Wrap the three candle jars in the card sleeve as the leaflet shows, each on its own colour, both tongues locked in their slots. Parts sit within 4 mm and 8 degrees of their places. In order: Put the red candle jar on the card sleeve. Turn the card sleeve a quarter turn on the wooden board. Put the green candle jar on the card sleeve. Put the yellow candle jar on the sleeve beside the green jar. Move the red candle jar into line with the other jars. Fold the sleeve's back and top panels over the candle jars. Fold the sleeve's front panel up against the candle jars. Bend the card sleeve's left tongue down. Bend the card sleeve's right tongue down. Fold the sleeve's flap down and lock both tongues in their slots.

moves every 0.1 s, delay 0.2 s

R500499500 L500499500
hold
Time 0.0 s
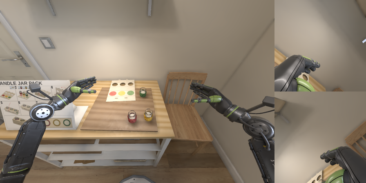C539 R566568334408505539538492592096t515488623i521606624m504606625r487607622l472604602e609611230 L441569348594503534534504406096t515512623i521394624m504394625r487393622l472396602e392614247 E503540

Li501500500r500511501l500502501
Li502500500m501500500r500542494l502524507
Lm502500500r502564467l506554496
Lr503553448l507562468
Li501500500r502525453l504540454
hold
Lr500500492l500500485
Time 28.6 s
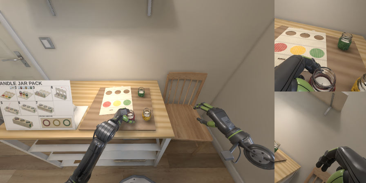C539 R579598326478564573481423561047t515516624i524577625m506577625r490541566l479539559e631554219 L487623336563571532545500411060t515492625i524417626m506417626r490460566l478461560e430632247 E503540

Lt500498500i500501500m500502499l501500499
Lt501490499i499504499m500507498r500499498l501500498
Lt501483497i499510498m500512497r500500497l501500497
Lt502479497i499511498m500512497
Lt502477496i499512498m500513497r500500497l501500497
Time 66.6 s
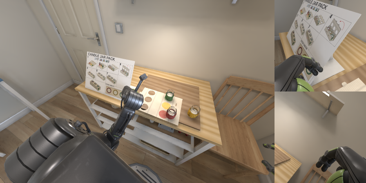C543 R618597271519564574515423562047t515516624i524577625m506577625r490541566l479539559e608552152 L494600352540575553580500440071t515496624i524410626m507410625r490460566l478461559e461628290 E534544

B469516532
B481510520
hold
hold
hold
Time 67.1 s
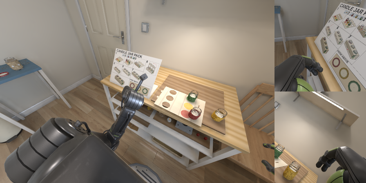C543 R619596271519564574515423562047t515516624i524577625m506577625r490541566l479539559e609553153 L495600353540574553580499440071t515496624i524410626m507410625r490460566l478461559e463629291 E535544

hold
hold
hold
hold
hold
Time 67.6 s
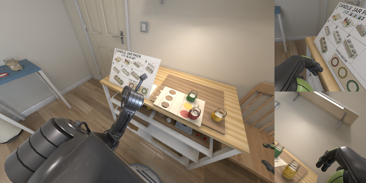C543 R618597271519564574515423562047t515516624i524577625m506577625r490541566l479539559e607552152 L494600352540575553580500440071t515496624i524410626m507410625r490460566l478461559e460628290 E534544

hold
E489500
E464502
E432504
E407506
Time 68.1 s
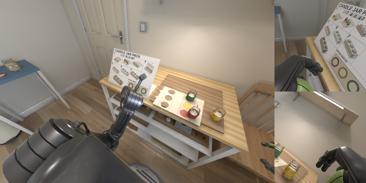C543 R616597277515564575512423563047t515516624i524577625m506577625r490541566l479539559e611552158 L488600352537575555583500444071t515496624i524410626m507410625r490460566l478461559e458628288 E532544

E398507
E410506
E439504
hold
hold
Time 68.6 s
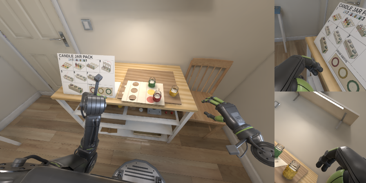C545 R581596326479564574482423562047t515516624i524577625m506577625r490541566l479539559e631552218 L434600334508575566599500489071t515496624i524410626m507410625r490460566l478461559e436628263 E505545

hold
hold
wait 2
R500499510498503501500t500497500i500504500m500504500
R500500522496507503500t500485500i500515500m500516500
R501501532494510505500i500515500
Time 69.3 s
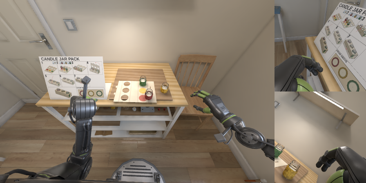C545 R577596329476564573480423561047t515516624i524577625m506577625r490541566l479539559e632552223 L429600331505575566600500493071t515496624i524410626m507410625r490460566l478461559e434628260 E502546

R502501539492512506500
R501502541491513506500
R499502540491514506500
R497501538491514507500
R495501535491514507500
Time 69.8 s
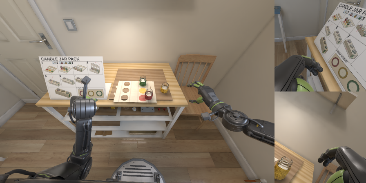C545 R578597349483572567502432573077t515501624i524593625m506593625r490541566l479539559e631557245 L429600331505575566600500493071t515496624i524410626m507410625r490460566l478461559e434628260 E502546

R493501531491514506500e488499543
R491501528491514506500
R491501525491514506500
R490501522491514507500
R488501518491514507500
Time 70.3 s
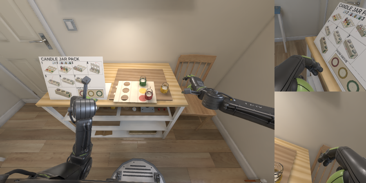C545 R576599365489580558528446580077t515501624i524593625m506593625r490541566l479539559e626557264 L429600331505575566600500493071t515496624i524410626m507410625r490460566l478461559e434628260 E502546

R487501515491514506500
R486501511491514506500
R485501508491514507500
R485500505491514507500e479496525
R485500503491514506500e479494523 Le500501501
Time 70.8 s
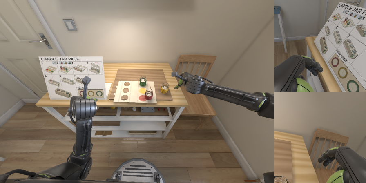C545 R569601374491589546555466577077t515501624i524593625m506593625r490541566l479539559e616557282 L429600331505575566600500493071t515496624i524410626m507410625r490460566l478461559e434628260 E502546

R484500503492513506500
R483502503491513506500
R483500504492513506500
R483501504492513506500
R486501503493510505500
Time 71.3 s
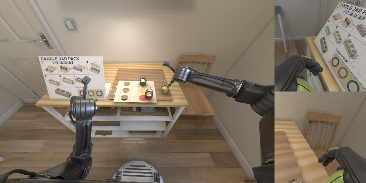C545 R561602376489594532576487563077t515501624i524593625m506593625r490541566l479539559e604555294 L429600331505575566600500493071t515496624i524410626m507410625r490460566l478461559e434628260 E502546

R490500501495507504500
R495500500498504502500
hold
hold
hold
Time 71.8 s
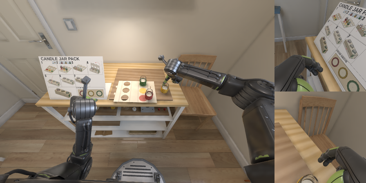C545 R554603377486596524586500550077t515501624i524593625m506593625r490541566l479539559e595556301 L429600331505575566600500493071t515496624i524410626m507410625r490460566l478461559e435628260 E502546

hold
hold
R500498498
R501498498
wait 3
R497506498
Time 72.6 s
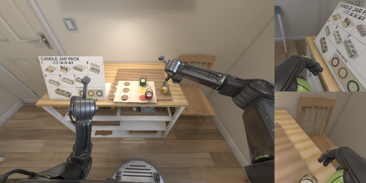C545 R555603377486596524586500550077t515501624i524593625m506593625r490541566l479539559e595556300 L429600331505575566600500493071t515496624i524410626m507410625r490460566l478461559e434628260 E502546

R494513497
R493518497
R493519498e494507503
R495520501e494506503
R496519503
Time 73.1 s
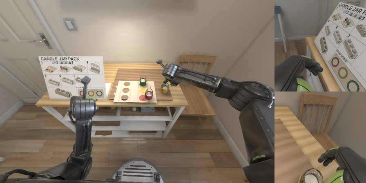C545 R552611377486596524586500550077t515501624i524593625m506593625r490541566l479539559e593559301 L429600331505575566600500493071t515496624i524410626m507410625r490460566l478461559e434628260 E502546

R497518503
R497513503
R499508501
hold
hold
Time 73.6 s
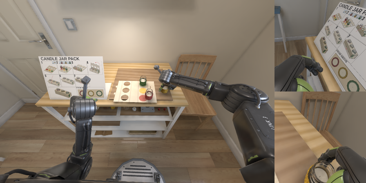C545 R551619378486596524586500550077t515501624i524593625m506593625r490541566l479539559e591563302 L429599331505575566600500493071t515496624i524410626m507410625r490460566l478461559e435628260 E502546

Rt500507500i500494500m500494500
Rt500513500i500488500m500488500
Rt500513500i500488500m500488500
Rt500512500i500488500m500488500
Rt500506500i500493500
Ri500499500m500499499r500500499
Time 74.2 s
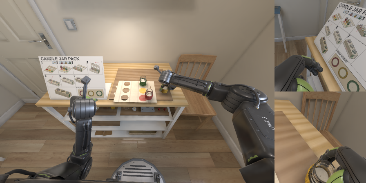C545 R551619378486596524586500550057t515511624i524583625m506583625r490541566l479539559e591563302 L429599331505575566600500493071t515496624i524410626m507410625r490460566l478461559e435628260 E502546

Rt501513498i499496499m500496498r500500497l500501498
Rt501522497i499492499m500493498l501500497
Rt501520497m500491498r500500497l501501497
Rt501521496i499487498m500487497r500500497l501501497
Rt501521496
Rr500500497l500500498
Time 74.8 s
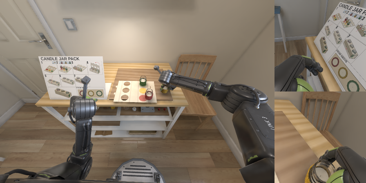C545 R551620378486596524586500550050t515515624i524580625m506581625r490541563l479539557e591563302 L429600331505575566600500493071t515496624i524410626m507410625r490460566l478461559e435628260 E502546

Rm500488498r500500497l500500498
R499497499
R498490499t501522496r499501497l500501498
R494484499
R481484500500499500500
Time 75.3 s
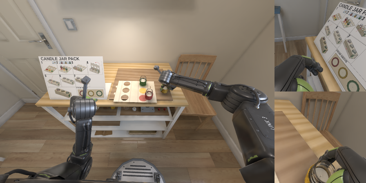C545 R550619378486596524586500550050t515515624i524579625m506580625r491541559l479540553e591563302 L429599331505575566600500493071t515496624i524410626m507410625r490460566l478461559e434628260 E502546

R467488501500497500500r500501499l500501499
R459493501500497500500e472497513
R455496501500497500500e468497513
R454497501500496500500e466499512
R455497501500496500500e464500511
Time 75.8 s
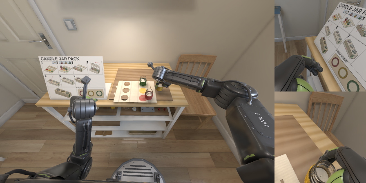C545 R535614379485596523584500554050t515515624i524579625m506580625r490542557l478542551e579561308 L429600331505575566600500493071t515496624i524410626m507410625r490460566l478461559e435628260 E502546

R458497500501496500500
R463498500501497500500
R474501500500498500500
R485504500
R493503499
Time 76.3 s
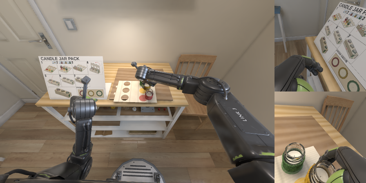C545 R512613380484596522581500559050t515515624i524579625m506580625r490542557l478542551e562562311 L429600331505575566600500493071t515496624i524410626m507410625r490460566l478461559e435628260 E502546

R499500499
hold
hold
hold
hold
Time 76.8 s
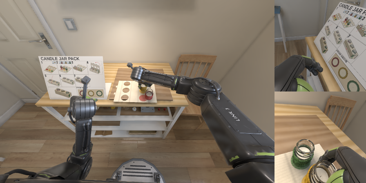C545 R510614380484596522580500559050t515515624i524579625m506580625r490542557l478542551e561562311 L429600331505575566600500493071t515496624i524410626m507410625r490460566l478461559e435628260 E502546

R501502499500496500500
R502505499500493500500
R503506499500492500500
R502505500500493500500
R501505500501496501500
R501505499
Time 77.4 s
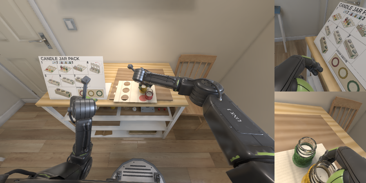C545 R510617380482596520575500566050t515515624i524579625m506580625r490542557l478542551e563563311 L429600331505575566600500493071t515496624i524410626m507410625r490460566l478461559e435628260 E502546

R501503499500500500500
R500500499
hold
hold
R500500499t501511499i499494500m500494499
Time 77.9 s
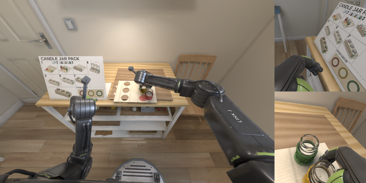C545 R510619380481596520573500569050t515515624i524579625m506580625r490542557l478542551e565565311 L429600331505575566600500493071t515496624i524410626m507410625r490460566l478461559e435628260 E502546

Rt499500500i500499500m500499500
Rt500498500i500502500m500502500
Rt500496500i500504500m500504500
Rt500490500i500510500m500510500r500499502l500499501
Rt500490500i499510500m500510500r500500504l500500503
Rt500494500i499506500m500506500r500499504l500499504
Rm500501500r500497504l501497504
R502493498r500499505l501498504e501494501
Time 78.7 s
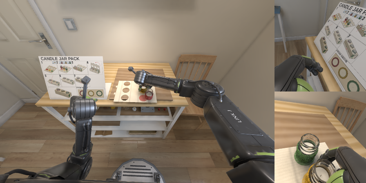C545 R510620380481596520573500569069t515505625i524589625m506589626r490541558l478541552e564565311 L429600331505575566600500493071t515496624i524410626m507410625r490460566l478461559e435628260 E502546

R503483497r500500505l501499504e504489501
R505473496e507484501
R506464494
R509465494501497499500l500500501
R513473496504494498500
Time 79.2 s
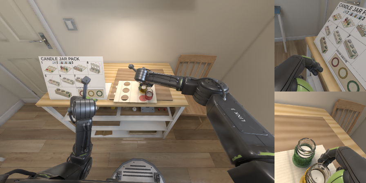C545 R512611379481596520573500569072t515504625i524590625m506590626r490540566l479539559e568559311 L429600331505575566600500493071t515496624i524410626m507410625r490460566l478461559e435628260 E502546

R517484498507490498500
R519493500509487498500
R519499501510486497500
R518501501510486497500
R517501501511486497500
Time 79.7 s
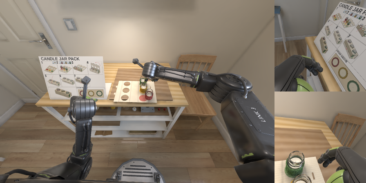C545 R520601378481594528560489579072t515504625i524590625m506590626r490541566l479539560e583556307 L429600331505575566600500493071t515496624i524410626m507410625r490460566l478461559e435628260 E502546

R516502501511486497500e527501486
R515502501510486497500 L505499501500501500500t500503500i500497500m500497500
R515501501510486497500 L514500505500502500500
R515501501510486497500 L525502510501504500500
R515501500510486497500 L535503514501505500500
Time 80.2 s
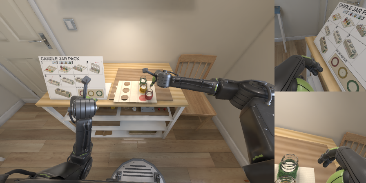C545 R529602380478588541536468588072t515504625i524590625m506590626r490541566l479539560e597557299 L431600332506575566600500492073t515497624i524409626m507409626r490460566l478461559e436628261 E502546

R514501498511486498500 L542504515501506500500e518498507
R515502497511486498500 L546504515501507500500e518497506
R515502494510486497500 L547505514501508499500e521497505
R514501490510486497500 L548505513501508499500e516496508
R514501485511486497500 L548504512501508500500e509495513
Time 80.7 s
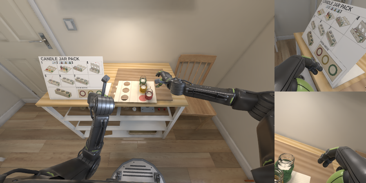C545 R536603381471581550512451586072t515504625i524590625m506590626r490541566l479539560e607561291 L450602339512574566598500483076t515499624i524407626m507407625r490460566l478461559e444627264 E502546

R514501480511486497500 L548504511501508500500e505493517
R514501475510486497500 L548505509501508499500e502491520
R513500472510486497500 L547505508501508499500e502489520
R511500473509487498500 L541504507501508499500e502489520
R507500477507490498500 L532503504501506499500e501490517
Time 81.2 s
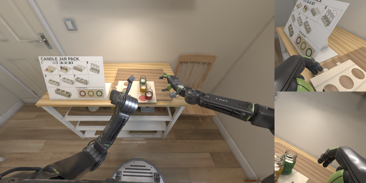C545 R544604371461572557484434573072t515504625i524590625m506590626r490541566l479539560e620569271 L480605347523573565594500467076t515499624i524407626m507407625r490460566l478461559e449622274 E502546

R505500480506493498500 L524502503501505499500e500491515
R503498482506493499500e503521475 L522501503500505499500e501491514
R500499484505493499500 L520502502500504500500e503491512
R499498487504494499500 L517501501500503500500e502493510
R504499488503496499500 L513500501500503499500e502494508
